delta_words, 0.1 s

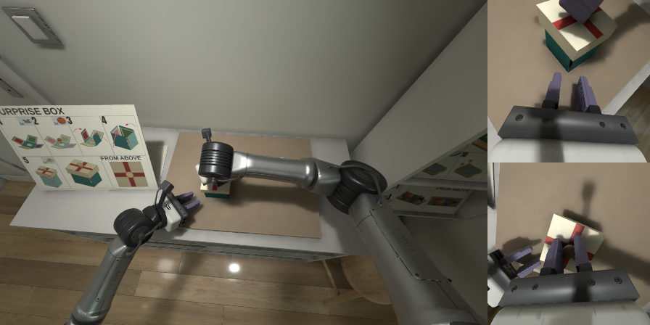R -89 540 269, -16 94 30, 88 0 47, 20. L -165 595 197, 64 53 56, 66 0 -75, 26. Base. Head -4 60. Camera 660, 0 87 50, 100 0 0

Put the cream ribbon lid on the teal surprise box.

R right 0 tipaway 0 open 22 L right 0 tipaway 0 B500500500 E501500
